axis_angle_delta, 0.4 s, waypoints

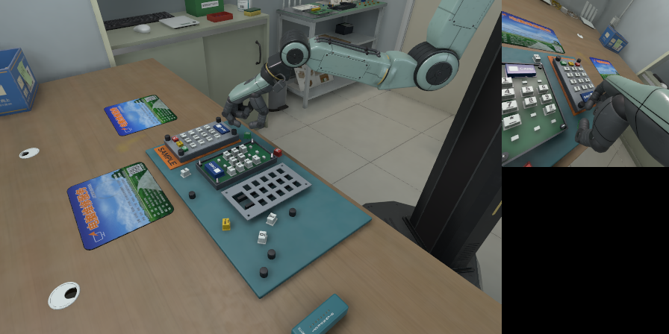R 613 -71 54, 2 1 -100, 92 -39 1, 11, tips 22 35 129, 24 77 131, 8 52 89, -13 48 79. Base. Camera 656 705 522, -6 -78 -62, -100 9 -2

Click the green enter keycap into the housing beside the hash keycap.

position: -0.7 -1.7 -2.0; rotation: -0.09 0.14 -0.99 6.4; gripper: 1.0; thumb: 0.0 0.0 0.0; index: 0.0 0.0 0.0; middle: 0.0 0.0 0.0; ring: 0.0 0.0 -0.1
base: 0.0 0.0 0.0
